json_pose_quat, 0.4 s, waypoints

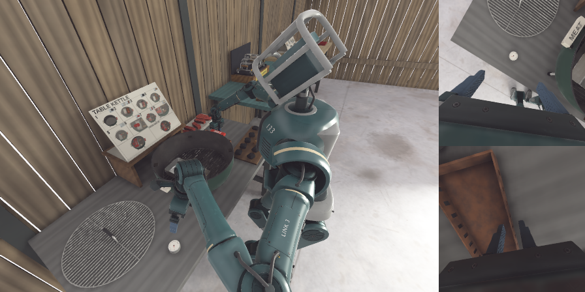R 468 -532 34, 0 0 -100, -48 -88 0, 30. L 390 304 300, 30 0 -95, -1 -100 0, 110. Base. Camera 150 637 856, 21 -77 -61, -98 -21 -7
{"right": {"position": [0.468, -0.532, 0.034], "rotation": [0.002, -0.968, 0.249, 0.001], "gripper": 0.030}, "left": {"position": [0.390, 0.304, 0.300], "rotation": [0.001, -0.988, 0.004, -0.153], "gripper": 0.110}, "base": [0.000, 0.000, 0.000]}

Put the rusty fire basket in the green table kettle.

{"right": {"position": [0.468, -0.531, 0.020], "gripper": 0.000}}
